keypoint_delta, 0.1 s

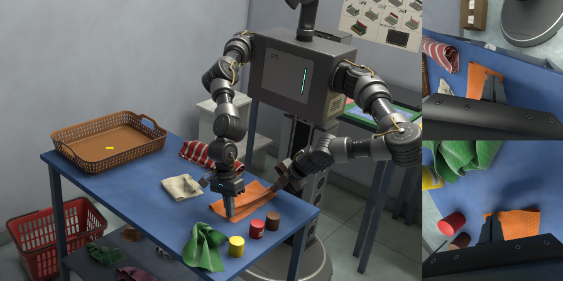R 124 920 1256, 20 96 -19, -70 27 66, 2. L 289 919 1415, -42 82 39, 59 57 -56, 2. Base. Camera 947, 3 47 88, 100 -7 0

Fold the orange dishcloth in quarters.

R500500500498501503504499497 L499500500497497503503502498 B500500500
